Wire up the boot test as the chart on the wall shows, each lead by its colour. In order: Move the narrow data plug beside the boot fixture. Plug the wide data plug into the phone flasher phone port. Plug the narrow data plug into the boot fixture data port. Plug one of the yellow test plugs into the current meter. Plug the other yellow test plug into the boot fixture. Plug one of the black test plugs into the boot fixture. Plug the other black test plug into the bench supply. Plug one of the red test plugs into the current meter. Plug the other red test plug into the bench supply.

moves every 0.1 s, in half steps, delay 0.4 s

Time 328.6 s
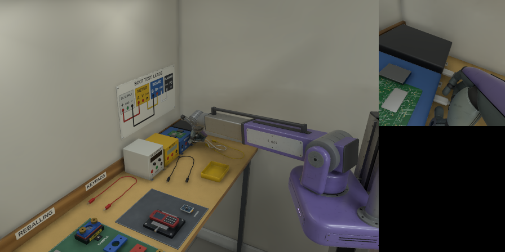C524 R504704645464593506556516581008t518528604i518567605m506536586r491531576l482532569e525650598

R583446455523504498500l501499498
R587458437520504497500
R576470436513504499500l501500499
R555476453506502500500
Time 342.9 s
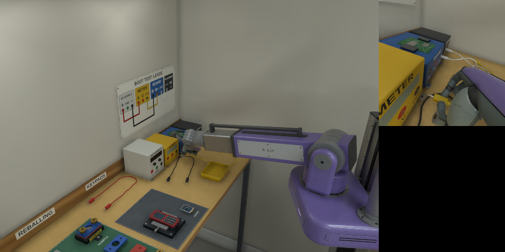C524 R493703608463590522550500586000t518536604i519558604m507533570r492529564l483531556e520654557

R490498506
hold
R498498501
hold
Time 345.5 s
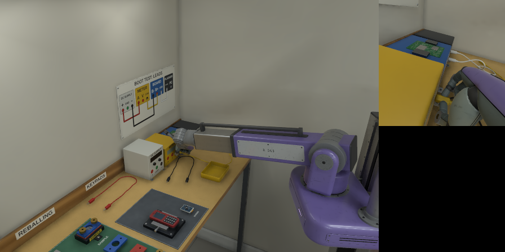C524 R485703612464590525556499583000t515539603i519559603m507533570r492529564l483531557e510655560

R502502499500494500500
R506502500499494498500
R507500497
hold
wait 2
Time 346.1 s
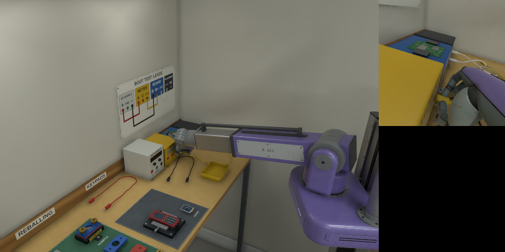C524 R485703612463590524553499585000t516538603i519559603m507533570r492529564l483531557e512655560

hold
hold
Rt504521484i505479484r500500499
Rt501507496i501493496
Rt500499500i500501500r499500500
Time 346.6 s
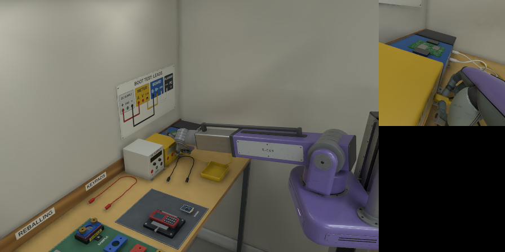C524 R486704612464590523552499585000t517538604i519558603m507533570r492529564l483531557e512655560

Rr499500500
Rt500499500i500501500r500500499
Rt500499499i500501500r500500499
Rt500496501i500503500
Rt499492500i499506501m500501506r500500503l500500502
Rt500492500i499506501m500502509r500501507l500500508
Rt500496499i499503501m500502509r500501506l500499508
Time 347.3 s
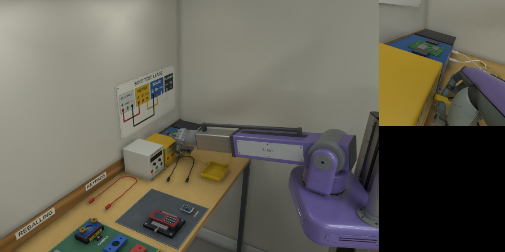C524 R486703612464590523553499585000t517536604i519561604m507532570r492529564l483531557e512655560

R504494500m500503509r499503507l500500506
R512478498t501501500m500501504r499502506
R526460496500502500500m500501503r499501506l500501502
R551444504498508501500m499501503l500501502
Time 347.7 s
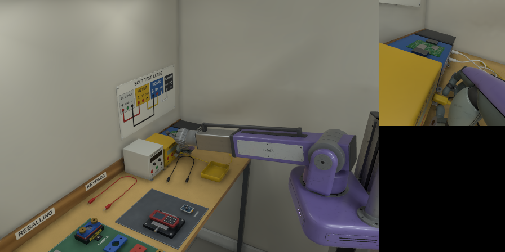C524 R486704612464590523553499585007t517528604i518567605m507534577r492529570l482531563e512655560

R575440516498516501500r500500502l500501506
R592448533498524501500l500501505
R601466547500530500500m500501502
R605482556500532500500m500500502
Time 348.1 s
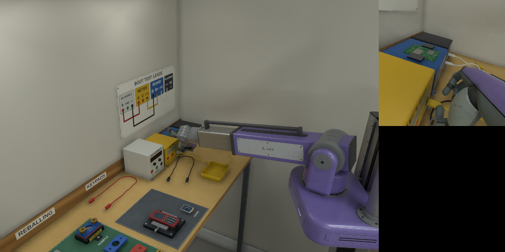C524 R492696612464590524555500584007t518529604i518567605m507535582r491531577l482531566e517648560

R605494562500532500500
R603504563499534498500m500500502
R602512566499534498500
R599518567499534498500
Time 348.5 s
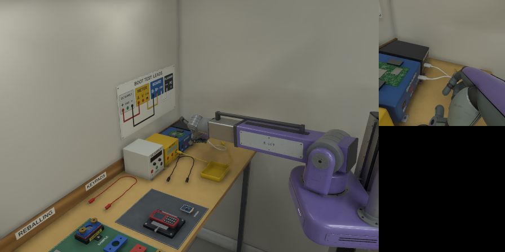C524 R512689621469590529570501572007t518529604i518567605m506536585r491531578l482532570e529641566

R596524566501534497500
R586530561501530497500
R573534556501526497500
R548534542502518499500
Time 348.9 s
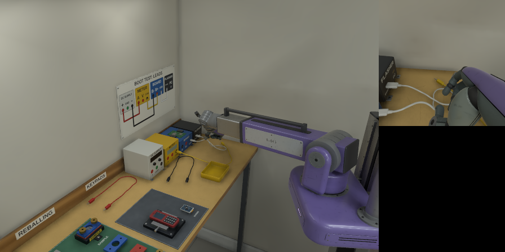C524 R534691634476591535585502553007t518529604i518567605m506536587r491531578l482532570e540643580

R525530527502510499500
R509516512
R501504502499502498500
hold
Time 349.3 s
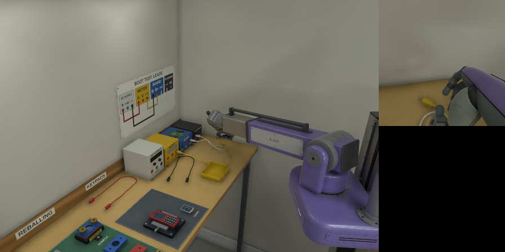C524 R549698646484591539593501537007t518529604i518567605m506536587r491531578l482532570e546649592

R499498498500500500500
R499502503
R495514510
R493528520
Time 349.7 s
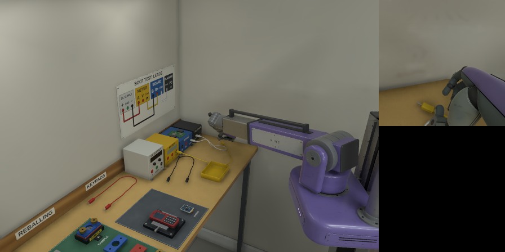C524 R550700647485591539594500535007t518529604i518567605m506536587r491531578l482532570e546651594

R492540523
R492542518
R495538510
R499528503
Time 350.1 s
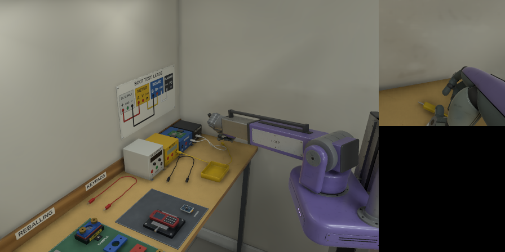C524 R549703650485591539594500535007t518529604i518567605m506536587r491531578l482532570e545654596

R500514500
hold
hold
Rt499504500i500497500
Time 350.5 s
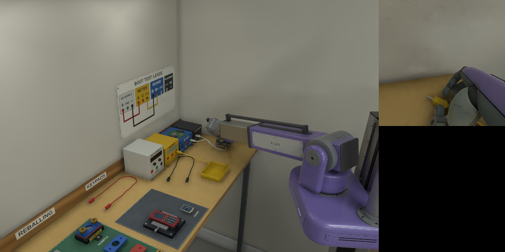C524 R548711652485591539594500535007t518529604i518567605m506536587r491531578l482532570e544661599

Rt500505500i501496500
Ri501496500
Ri501495499
Ri500495499
Rt499503499i500495499
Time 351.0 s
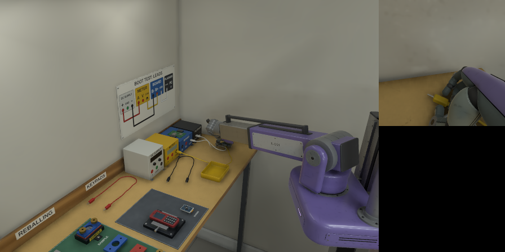C524 R548712652485591539594500535005t518530604i518564605m506536587r491531578l482532570e544661599

Rt499503499i500495499
Rt499504500i501495499
Rt500503498i501496498m500500499
Rt501510495i502491494m500499496r500499496l501500497
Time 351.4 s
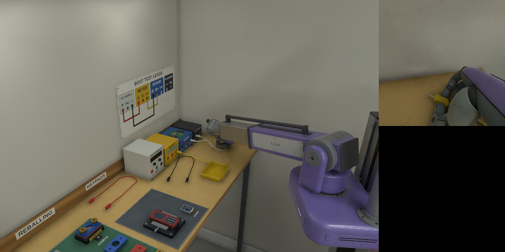C524 R548712652485591539594500535000t518533604i519559604m506536587r491531578l482532570e544661599

Rt501515491i503486490m500498496l501499496
Rt501515491m500498496r500499496l502499496
Rm500498496r500499496l502499496
Rt501515491m500498496r500499496l502500496
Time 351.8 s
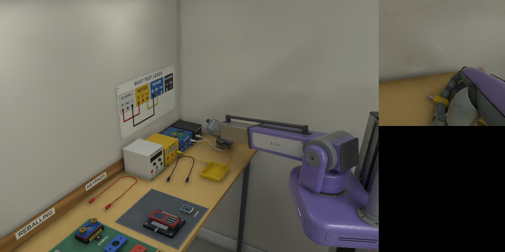C524 R548712652485591539594500535000t518535604i519557604m506536586r491531578l482532570e544661599

Rm500499496r500499496l501499496
Ri503486490m500499496r500499496l501499496
Rm500499496r500499496l500499497
R501494497m500499496r500499496
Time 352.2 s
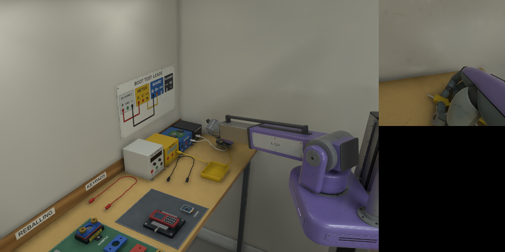C524 R548712652485591539594500535000t518536604i519556603m506534581r492530573l484531564e544661599

R501484497m501499496r500499496l500501498
R502472493500496500500m501499496r500500496
R503462486500492500500
R504450473500484500500m500500497r500500497l500501499
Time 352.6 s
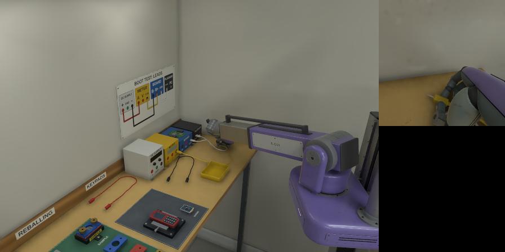C524 R548711652485591539594500535000t518536605i519557603m506532576r492529569l484530559e544661599

R505436457497476499500
R493438438497468499500
R475454418500462500500m500501499r500501497
R459472404500458500500
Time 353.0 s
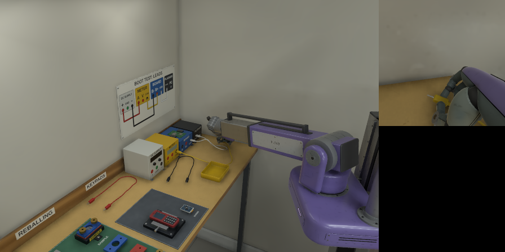C524 R549704649483591538591500541000t518536605i519557603m507532572r492528566l483531557e546655595

R453480400500456500500
R437488415500458500500
R421496438501460502500
R408504473501468502500
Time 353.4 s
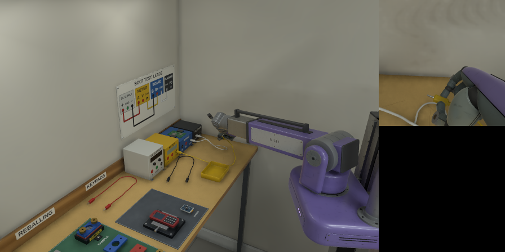C524 R544694633475591532578500563000t518536605i519557603m507532570r492529564l483531556e551646577

R402510501501474502500
R405518521499482503500
R418522532500488504500
R438526534
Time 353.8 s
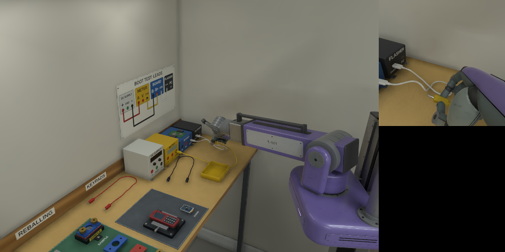C524 R528693620467591524558499582000t518536605i519557603m507533570r492529564l483531556e548645564

R459528533
R472528528
R480524525
R489516517
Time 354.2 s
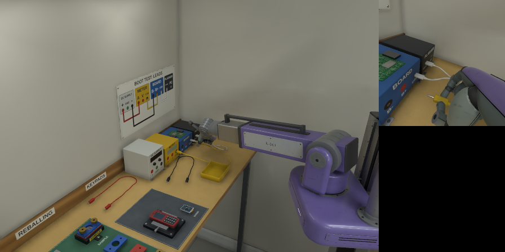C524 R511698626463591521549500587000t518536605i519557603m507533570r492529564l483531556e535649571

hold
hold
R502498499
hold
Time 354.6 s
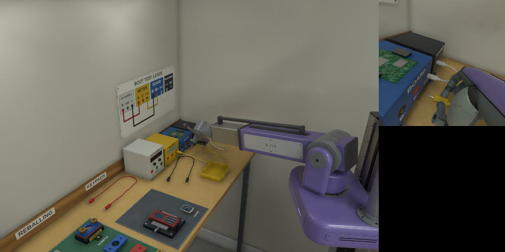C524 R506703631463591521549500587000t518536605i519557603m507533570r492529564l483531556e531654576

R498500501500502500500
R489500504501504502500
R481500507503504503500
R480498510503504503500
R482498509
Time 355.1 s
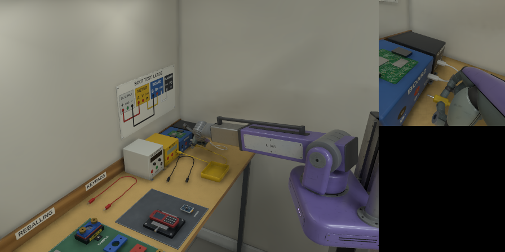C524 R506703631463591521550500587000t518536605i519557603m507533570r492529564l483531556e530654577

R486498508
R489498504
R494498502
hold
